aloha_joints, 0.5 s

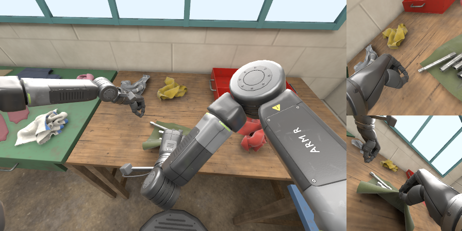R joints 97 -9 -124 121 -147 115 -37, 379 35 906, 54 -6 -84, 84 -10 54, 0, tips 16 34 124, 21 46 124, 5 44 124, -13 58 120, -27 49 109. L joints 100 45 -122 89 95 -29 23, 545 195 854, -15 -16 -98, -92 39 8, 0, tips 16 -40 122, 17 -52 123, 6 -43 73, -10 -40 65, -21 -39 59. Torso joints 286. Base. Head 4 46. Camera 96 7 1373, 66 5 -75, 7 -100 0
[1.748, 0.785, -2.135, 1.558, 1.653, -0.507, 0.408, 0.00, 0.016, -0.040, 0.122, 0.017, -0.052, 0.123, 0.006, -0.043, 0.073, -0.010, -0.040, 0.065, -0.021, -0.039, 0.059, 1.697, -0.157, -2.171, 2.116, -2.573, 2.013, -0.644, 0.00, 0.016, 0.034, 0.124, 0.021, 0.046, 0.124, 0.005, 0.044, 0.124, -0.013, 0.058, 0.120, -0.027, 0.049, 0.109, 0.286, 0.000, 0.000, 0.000, 0.070, 0.804]

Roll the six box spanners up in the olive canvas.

[1.669, 0.722, -2.123, 1.581, 1.443, -0.467, 0.648, 0.00, 0.016, -0.043, 0.122, 0.017, -0.050, 0.123, 0.006, -0.044, 0.074, -0.010, -0.040, 0.065, -0.021, -0.039, 0.059, 1.755, -0.233, -2.242, 2.110, -2.522, 2.011, -0.537, 0.00, 0.018, 0.053, 0.117, 0.020, 0.036, 0.120, 0.005, 0.041, 0.122, -0.013, 0.058, 0.120, -0.027, 0.049, 0.109, 0.286, 0.000, 0.000, 0.000, 0.072, 0.804]
